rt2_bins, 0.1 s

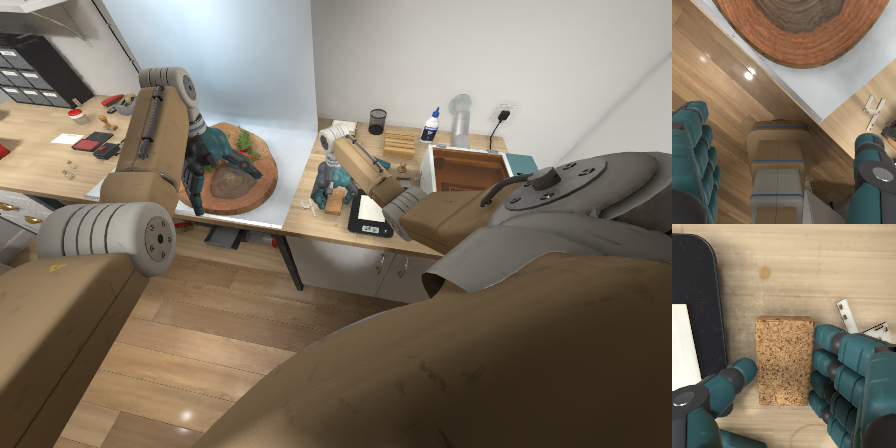R 564 -376 37, -1 0 -100, 70 72 0, 62, tips 0 -45 180, 43 43 184, 14 43 184, -14 43 184, -43 43 184. L 649 -43 231, 0 0 -100, 0 -100 0, 156, tips 0 97 180, 43 -93 183, 14 -93 183, -14 -93 183, -43 -93 183. Camera 82 -45 711, 46 -32 -83, -57 -82 0

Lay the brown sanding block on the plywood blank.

0 128 128 128 128 128 128 185 128 129 128 128 125 128 128 125 128 128 125 128 128 125 128 128 128 128 128 128 128 0 128 128 128 128 128 128 128 128 128 128 128 128 128 128 128
